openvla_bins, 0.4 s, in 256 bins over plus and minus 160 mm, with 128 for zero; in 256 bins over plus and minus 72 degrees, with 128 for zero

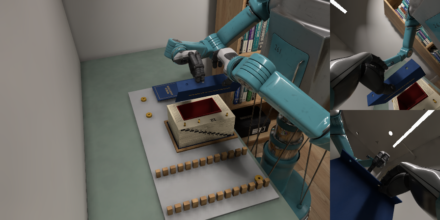R 109 -98 836, 26 91 -34, 9 -37 -93, 0, tips 16 40 124, 23 54 125, 7 53 124. L 175 -113 804, -8 35 93, 25 91 -32, 50, tips 15 -14 124, 24 -80 125, 6 -79 125. Base. Camera 748, -5 -77 -64

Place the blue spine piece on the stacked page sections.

128 128 128 128 128 128 0 128 128 128 128 128 128 128 128 128 126 137 149 134 131 130 124 129 126 128 128 130 128 128 130 128 128 128 128
